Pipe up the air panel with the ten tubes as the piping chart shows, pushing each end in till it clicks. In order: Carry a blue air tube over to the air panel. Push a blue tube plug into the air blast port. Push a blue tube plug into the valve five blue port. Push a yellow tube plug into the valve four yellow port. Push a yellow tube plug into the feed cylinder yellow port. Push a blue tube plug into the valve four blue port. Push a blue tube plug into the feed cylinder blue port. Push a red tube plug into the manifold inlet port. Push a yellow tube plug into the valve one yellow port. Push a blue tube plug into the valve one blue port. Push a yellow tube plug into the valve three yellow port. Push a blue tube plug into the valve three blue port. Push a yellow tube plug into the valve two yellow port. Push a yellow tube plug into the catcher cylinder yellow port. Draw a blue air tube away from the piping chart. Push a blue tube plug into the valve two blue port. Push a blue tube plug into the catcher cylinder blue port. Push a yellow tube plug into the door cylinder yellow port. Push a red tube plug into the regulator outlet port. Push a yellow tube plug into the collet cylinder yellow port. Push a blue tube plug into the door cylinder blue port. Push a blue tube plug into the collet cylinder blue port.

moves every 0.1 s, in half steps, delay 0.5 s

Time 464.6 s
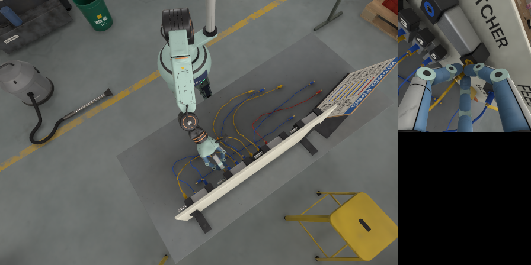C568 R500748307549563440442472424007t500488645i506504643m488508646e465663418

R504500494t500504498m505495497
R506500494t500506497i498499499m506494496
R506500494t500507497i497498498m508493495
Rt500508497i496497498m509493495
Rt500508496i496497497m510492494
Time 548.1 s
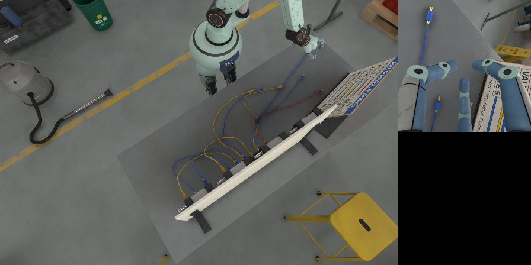C568 R638780475568572514552466422029t500477646i519511647m480511646e557660483

R465492442497538499500
R461494444497540499500
R460496446497540499500
R461496448497538499500
R462496452498538501500
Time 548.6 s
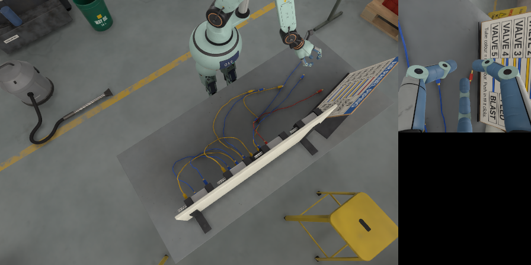C568 R630777458570571489520465409029t500477646i519511647m480511646e551656482

R459498455500540500500
R460498459500538500500
R461500461498538501500
R462502465498540501500
R463502468498540501500
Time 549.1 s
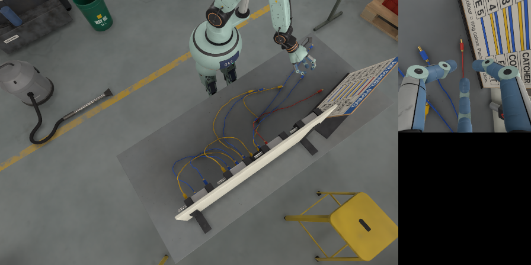C568 R619776442562570464487464407029t500477646i519511647m480511646e547654482

R466502470499538503500
R466504470499538503500
R465506472500538500500
R465506472500540500500
R465506472501540502500
